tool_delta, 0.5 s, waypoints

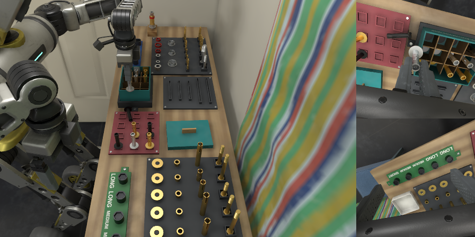R -221 507 352, 0 100 0, 17 0 99, 110. L -151 627 799, -1 100 -1, -3 1 100, 13. Base. Camera 777, 3 72 69, 100 -4 0

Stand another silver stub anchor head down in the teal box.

R499500500 L487565496498499500495 B499500500
